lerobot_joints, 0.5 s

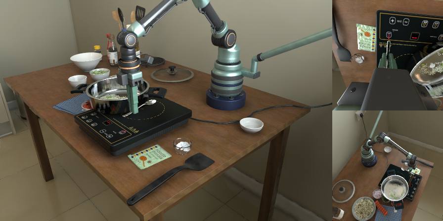R joints 0 37 82 62 0, 488 -4 133, -1 0 -100, -1 -100 0, 7. Camera 948 721 556, -57 -69 -45, -76 65 -3
{"j1.pos": 0.5, "j2.pos": 36.7, "j3.pos": 81.5, "j4.pos": 62.3, "j5.pos": 0.1, "grip.pos": 8}

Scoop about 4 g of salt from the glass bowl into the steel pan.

{"j1.pos": 13.5, "j2.pos": 39.2, "j3.pos": 71.3, "j4.pos": 69.4, "j5.pos": 0.2, "grip.pos": 0}
